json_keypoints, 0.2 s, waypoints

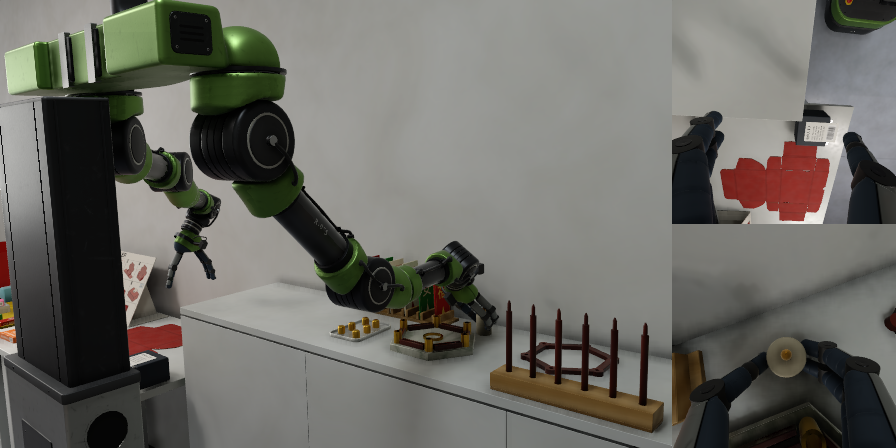R 844 -152 38, 60 -16 -79, -26 -97 0, 30, tips 0 -22 145, 12 25 147, -12 25 147. L 530 684 85, 0 0 -100, -100 0 0, 126, tips 0 75 145, 12 -74 147, -12 -74 147. Base. Camera -490 -996 509, 70 70 -14, 71 -71 -3
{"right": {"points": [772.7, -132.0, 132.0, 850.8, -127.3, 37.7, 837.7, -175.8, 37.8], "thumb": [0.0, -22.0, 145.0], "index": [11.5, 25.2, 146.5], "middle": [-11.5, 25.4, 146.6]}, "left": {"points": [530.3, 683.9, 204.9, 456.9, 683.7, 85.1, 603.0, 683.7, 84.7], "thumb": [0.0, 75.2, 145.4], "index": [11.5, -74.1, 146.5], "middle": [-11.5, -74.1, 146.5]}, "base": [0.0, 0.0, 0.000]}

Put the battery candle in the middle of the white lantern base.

{"right": {"points": [773.3, -131.3, 145.9, 849.5, -133.6, 51.6, 840.3, -167.9, 51.7], "thumb": [0.0, -6.6, 139.0], "index": [11.5, 11.7, 142.7], "middle": [-11.5, 11.7, 142.7]}, "left": {"points": [530.2, 683.9, 204.9, 456.8, 683.6, 85.2, 602.9, 683.7, 84.7]}}
